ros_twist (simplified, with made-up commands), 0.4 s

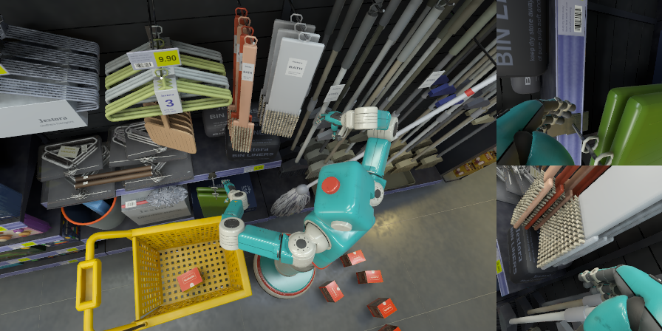R 279 -153 1161, 0 0 -100, 100 0 0, 63, tips 10 -8 81, 14 69 82, 3 70 83, -8 70 80, -19 69 68. L 421 157 755, 32 38 -87, -77 63 -1, 63, tips 10 14 78, 14 -76 78, 3 -76 79, -8 -76 77, -19 -75 63. Camera 81 389 1880, 31 -32 -90, -62 -79 7

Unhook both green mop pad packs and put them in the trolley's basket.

right_twist: {linear: {x: 0.000, y: 0.000, z: 0.000}, angular: {x: 0.00, y: 0.00, z: 0.00}}
right_gripper: {position: 0.063}
right_thumb: {thumb_x: 0.000, thumb_y: 0.000, thumb_z: 0.000}
right_index: {index_x: 0.000, index_y: 0.000, index_z: 0.000}
right_middle: {middle_x: 0.000, middle_y: 0.000, middle_z: 0.000}
right_ring: {ring_x: 0.000, ring_y: 0.000, ring_z: 0.000}
right_little: {little_x: 0.000, little_y: 0.000, little_z: 0.000}
left_twist: {linear: {x: 0.001, y: 0.002, z: -0.011}, angular: {x: 0.00, y: 0.01, z: 0.05}}
left_gripper: {position: 0.063}
left_thumb: {thumb_x: 0.000, thumb_y: -0.006, thumb_z: 0.002}
left_index: {index_x: 0.000, index_y: 0.000, index_z: 0.000}
left_middle: {middle_x: 0.002, middle_y: 0.003, middle_z: 0.002}
left_ring: {ring_x: 0.000, ring_y: 0.005, ring_z: 0.004}
left_little: {little_x: 0.001, little_y: 0.006, little_z: 0.003}
